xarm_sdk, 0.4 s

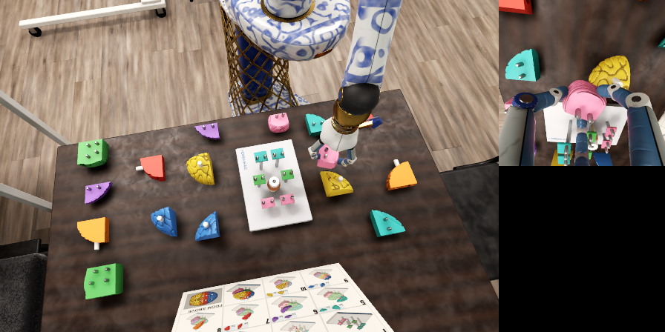R 501 -95 854, 1 0 -100, 77 -64 0, 50, tips 0 -31 146, 30 17 146, -28 16 146. Base. Camera 718 -415 1566, -36 14 -92, 43 90 -3
arm.set_servo_cartesian([501.0, -95.5, 853.5, 179.9, -0.4, 50.0])
arm.set_gripper_position(297)
arm.move_thumb(0.0, -31.4, 145.9)
arm.move_index(29.9, 17.1, 146.2)
arm.move_middle(-28.2, 16.4, 146.2)
base.move(0.0, 0.0, 0.0)

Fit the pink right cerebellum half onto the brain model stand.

arm.set_servo_cartesian([533.3, -168.9, 880.6, 179.6, -0.4, 17.4])
arm.set_gripper_position(209)
arm.move_thumb(0.0, -16.7, 141.0)
arm.move_index(8.9, 6.0, 137.7)
arm.move_middle(-7.7, 4.3, 137.2)
base.move(-0.2, 0.0, 0.0)
